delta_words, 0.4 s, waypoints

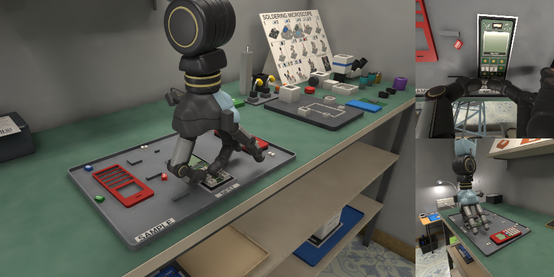R 0 321 487, 4 100 3, 75 -5 65, 8, tips 0 -17 158, 30 117 163, 0 14 160, -30 117 163. Camera 345, 0 44 90, 100 0 0

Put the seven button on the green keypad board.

R down 2 open 1t500499500i500500500m500501500r500500500
